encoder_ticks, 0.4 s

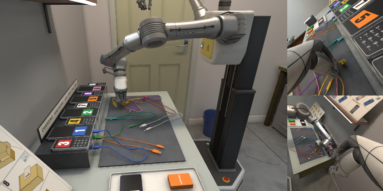R joints -25 136 63 114 142 -55 12, 478 -169 518, -12 12 -99, 72 69 0, 23, tips 15 31 134, 25 70 135, 6 71 135, -11 71 131. L joints 85 35 -104 68 -97 92 -30, 638 217 29, -1 0 -100, 16 -99 0, 0, tips 19 -45 122, 20 -55 124, 7 -48 68, -11 -46 60. Torso joints 770. Base. Camera 516 1117 487, -1 -91 -41, -100 1 0
1759,3597,2764,3345,3665,1424,2187,23,15,31,134,25,70,135,6,71,135,-11,71,131,3010,2448,863,2823,950,3095,1708,0,19,-45,122,20,-55,124,7,-48,68,-11,-46,60,770,0,0,2048

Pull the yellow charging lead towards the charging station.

1759,3596,2764,3345,3665,1424,2187,23,15,31,134,25,70,135,6,70,135,-11,72,131,3007,2440,862,2818,946,3092,1708,0,22,-70,109,25,-32,106,7,-48,68,-11,-46,60,770,0,0,2048
